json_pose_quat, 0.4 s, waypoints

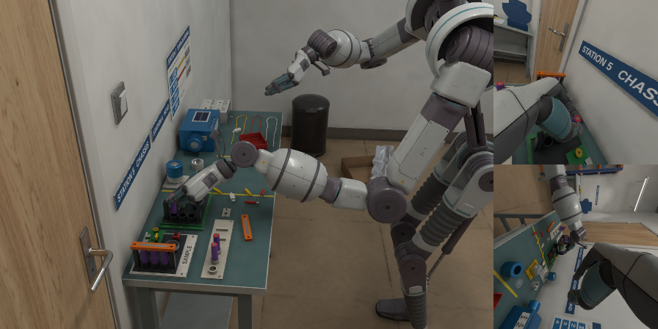R 610 -82 1073, 85 6 -53, 0 100 10, 12, tips 21 35 153, 23 81 154, 9 54 92. L 870 351 897, 75 -22 -62, -24 -97 4, 3, tips 21 -41 153, 24 -74 154, 9 -56 78. Base. Camera 504 1614 1807, 10 -85 -52, -99 -11 -1
{"right": {"position": [0.610, -0.082, 1.073], "rotation": [0.482, 0.022, 0.875, 0.044], "gripper": 0.012, "thumb": [0.021, 0.035, 0.153], "index": [0.023, 0.081, 0.154], "middle": [0.009, 0.054, 0.092]}, "left": {"position": [0.870, 0.351, 0.897], "rotation": [0.072, 0.895, -0.100, 0.429], "gripper": 0.003, "thumb": [0.021, -0.041, 0.153], "index": [0.024, -0.074, 0.154], "middle": [0.009, -0.056, 0.078]}, "base": [0.000, 0.000, 0.000]}

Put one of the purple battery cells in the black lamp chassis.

{"right": {"rotation": [0.482, 0.018, 0.875, 0.040], "thumb": [0.021, 0.036, 0.153], "index": [0.024, 0.080, 0.154]}, "left": {"position": [0.870, 0.351, 0.892], "rotation": [0.085, 0.895, -0.094, 0.428], "gripper": 0.000, "thumb": [0.024, -0.054, 0.150], "index": [0.026, -0.061, 0.150]}}
